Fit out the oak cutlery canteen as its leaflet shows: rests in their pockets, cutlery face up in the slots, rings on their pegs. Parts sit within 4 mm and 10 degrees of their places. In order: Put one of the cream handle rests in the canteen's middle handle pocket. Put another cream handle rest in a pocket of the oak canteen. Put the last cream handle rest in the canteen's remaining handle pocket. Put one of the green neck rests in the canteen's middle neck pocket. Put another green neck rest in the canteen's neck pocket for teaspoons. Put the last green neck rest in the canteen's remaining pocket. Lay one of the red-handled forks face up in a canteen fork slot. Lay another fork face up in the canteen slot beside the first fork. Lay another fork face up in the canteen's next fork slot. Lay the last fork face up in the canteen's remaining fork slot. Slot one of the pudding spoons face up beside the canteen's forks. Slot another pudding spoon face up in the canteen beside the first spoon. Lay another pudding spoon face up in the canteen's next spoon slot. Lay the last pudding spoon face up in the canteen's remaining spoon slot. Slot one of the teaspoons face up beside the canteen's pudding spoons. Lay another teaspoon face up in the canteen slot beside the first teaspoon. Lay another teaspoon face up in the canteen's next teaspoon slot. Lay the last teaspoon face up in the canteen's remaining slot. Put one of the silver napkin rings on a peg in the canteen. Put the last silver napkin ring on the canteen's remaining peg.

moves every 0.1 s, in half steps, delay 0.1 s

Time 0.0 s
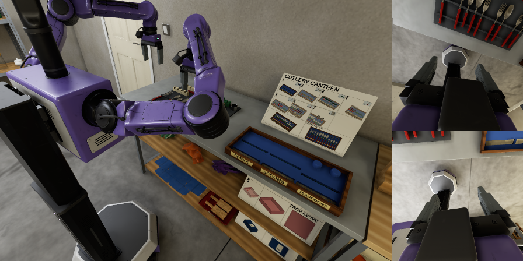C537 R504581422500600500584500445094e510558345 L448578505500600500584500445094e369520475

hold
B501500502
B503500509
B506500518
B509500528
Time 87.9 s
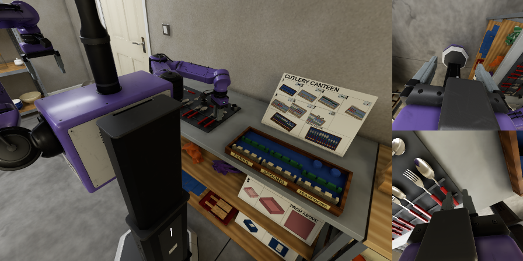C537 R534638467501600500545500411025e456578494 L348578448500600500567500574094e365520366

R436510561500454502500e415508457
R443514554500456500500
R451518546500462502500
R467520532500472502500
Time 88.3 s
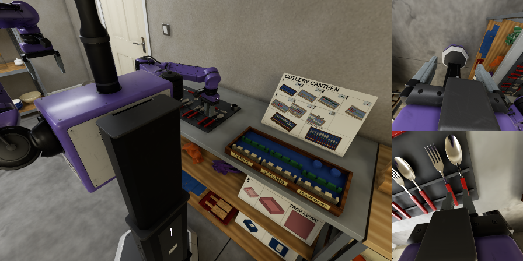C537 R523640477501600500568499427025e441580487 L348578448500600500567500574094e365520366

R480518518500482502500
R493514509500490500500
hold
hold
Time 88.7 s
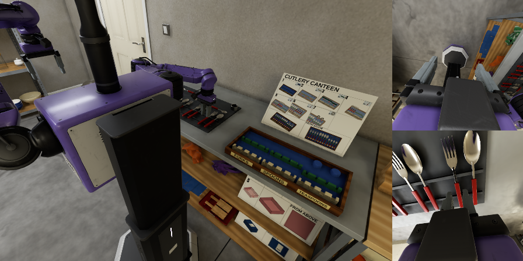C537 R519643481500600500576500435025e436580484 L348578448500600500567500574094e365520366

hold
R502508500
R504520502
R504536502
R502542502e506522501
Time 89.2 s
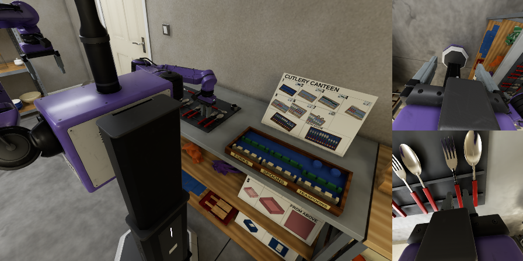C537 R520645481500600500576500435025e436581484 L348578448500600500567500574094e365520366

R502538500
R500526500
R500514500
hold
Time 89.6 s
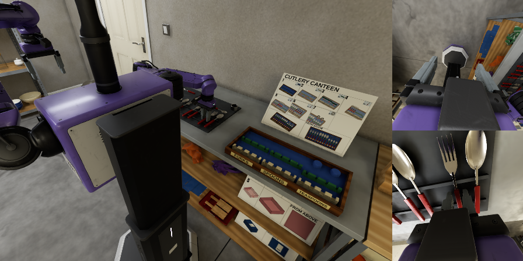C537 R520651481500600500576500435025e437584484 L348578448500600500567500574094e365520366

hold
hold
R500500500500500500475
hold
hold
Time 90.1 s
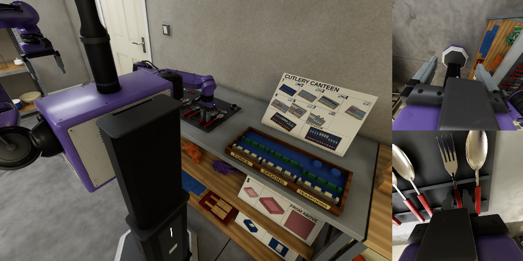C537 R520652481500600500576500435013e437584484 L348578448500600500567500574094e365520366

hold
R500498498
R500492498
R500482500
R500468500
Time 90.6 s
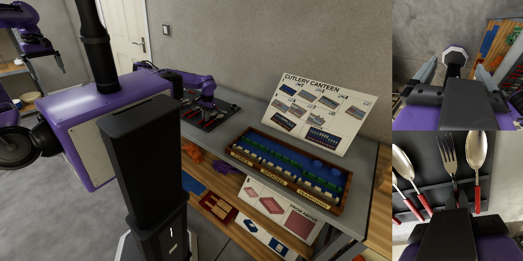C537 R520651481500600500576500435011e437584484 L348578448500600500567500574094e365520366

R502452498e498484500
R511434487e509480507
R525422471e522480518
R548430445e560484538
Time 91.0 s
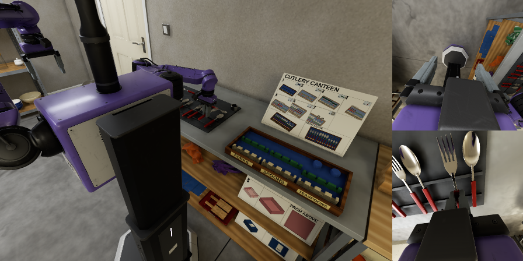C537 R521643480500600500576500435011e437581484 L348578448500600500567500574094e365520366

R570448420e594496552
R584472402500502500500e621514557
R590486398500502500500e640520553 Le500498500
R591496396e653520542
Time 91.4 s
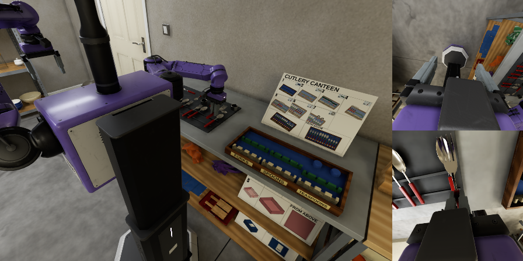C537 R532634467500600500576500434011e450580492 L348578448500600500567500574094e365520366

R591500394e660520529
R591500394e664514513
R591500394e663508497
R591500396e659508481
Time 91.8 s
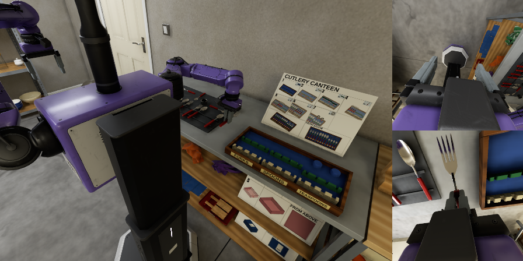C537 R548634449499600500575501434011e477583498 L348578448500600500567500574094e365520366

R591498396
R591500396
R591504394
R591512396
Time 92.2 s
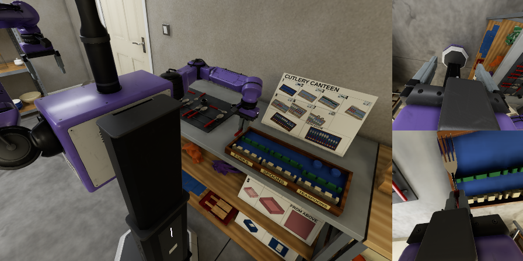C537 R562634433499600500575501434011e505583494 L348578448500600500567500574094e365520366

R590522398
R577534413
R563544429
R539546456
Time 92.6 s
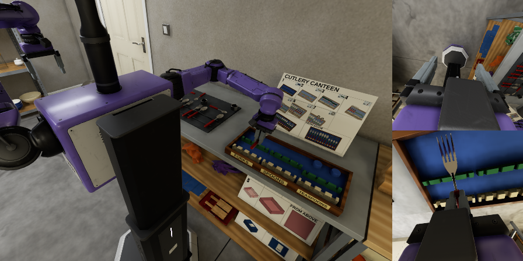C537 R578638414499600501575501434011e526579481 L348578448500600500567500574094e365520366

R522540478
hold
R502512502
R500504502500502500500
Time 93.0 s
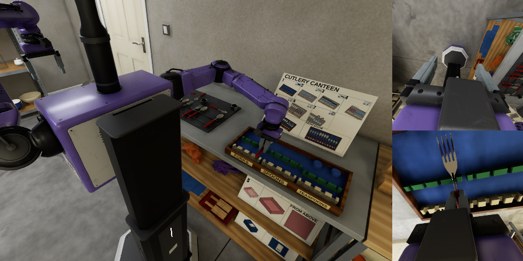C537 R582644409500600500575500434011e532578476 L348578448500600500567500574094e365520366

hold
hold
R500506498
R502512498
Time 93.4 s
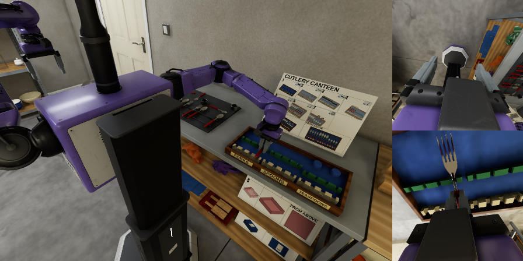C537 R582644410500600500575500433011e532578476 L348578448500600500567500574094e365520366

R502516500
R502516500
R500516500
R500516498
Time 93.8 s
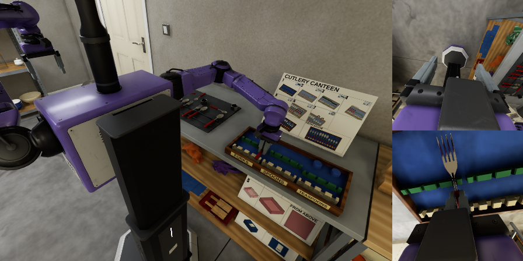C537 R582647410500600500575500433011e532578475 L348578448500600500567500574094e365520366

R498514500
R500510500
R500506500
hold
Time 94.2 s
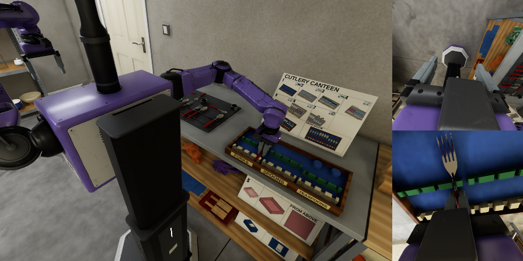C537 R582649409500600500575500433011e533578475 L348578448500600500567500574094e365520366

hold
R498500500500500500514
hold
hold
hold
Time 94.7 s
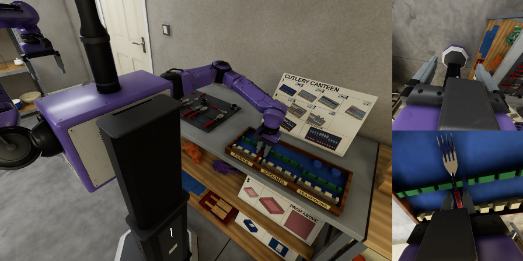C537 R582649409500600500575500433025e533578475 L348578448500600500567500574094e365520366

hold
R500494500
R500488500
R500476498
R498466502
R488452519
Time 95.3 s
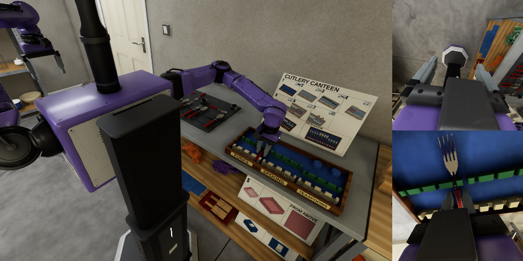C537 R582648410500600500575500434025e532578475 L348578448500600500567500574094e365520366

R477446545
R458456575
R444472599
R436488612
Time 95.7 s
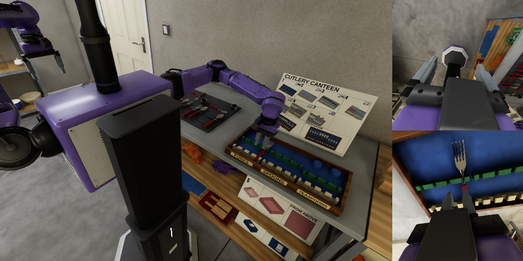C537 R579639416500600500575500433025e526579481 L348578448500600500567500574094e365520366

R434496616
R434500616
R434500618
R432500618e367506536
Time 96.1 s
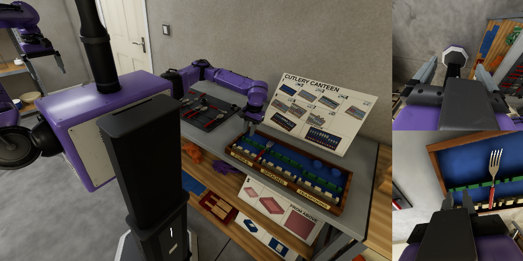C537 R568638435501600500575499433025e507583493 L348578448500600500567500574094e365520366

R432502618500498502500
R430502616
R430502614
R426500613e375484495
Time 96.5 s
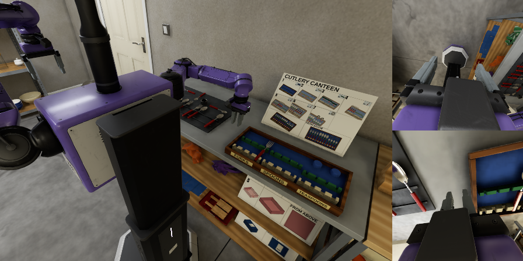C537 R557638455500600499575499434025e484583498 L348578448500600500567500574094e365520366

R423500609e378484487
R419500607502498500500e379488477
R415500604e382484468
R408500596e389480462
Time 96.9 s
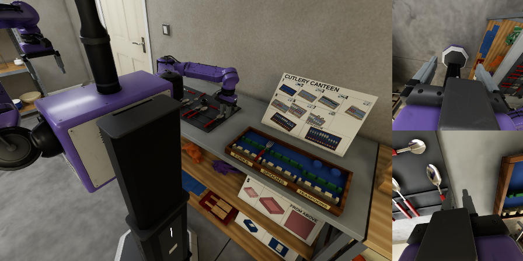C537 R544638474500600499575499434025e462581496 L348578448500600500567500574094e365520366

R401500589e394476453
R394500578e394478445
R386498566e396478435
R379502553e397482425
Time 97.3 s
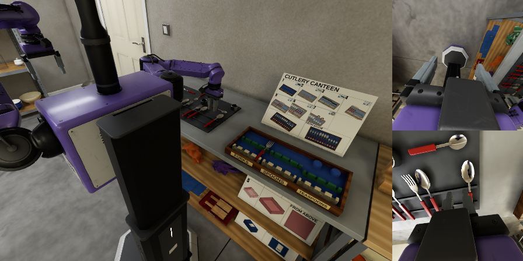C537 R527638490501600500576499435025e443578488 L348578448500600500567500574094e365520366

R376506541e407482417
R387512534e419486420
R404520526e438490432
R433524517e463502454
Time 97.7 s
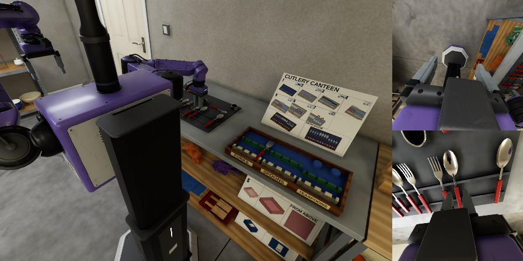C537 R506639498501600500576500435025e426575475 L348578448500600500567500574094e365520366

R461524510
R484518504
R494508503
hold
